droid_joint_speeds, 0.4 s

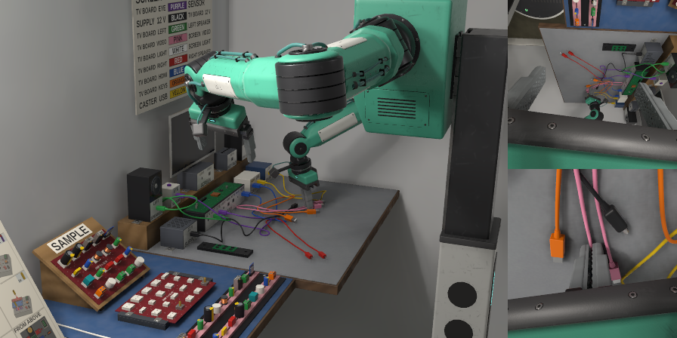R joints 21 57 -59 94 50 -78 168, 409 -438 19, -17 -18 -97, 75 -66 0, 2. L joints 58 91 -66 134 108 -63 -60, 376 305 389, 3 -51 -86, 99 -10 10, 110. Torso joints 850. Base. Camera -227 1705 803, 34 -89 -29, -93 -36 1

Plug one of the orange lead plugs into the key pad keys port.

[0.15, 0.16, 0.03, 0.23, 0.15, -0.21, -0.05, 1.00, 0.00, 0.00, 0.00, 0.00, 0.00, 0.00, 0.00, 0.00, -0.001, 0.000, 0.000, 0.000]
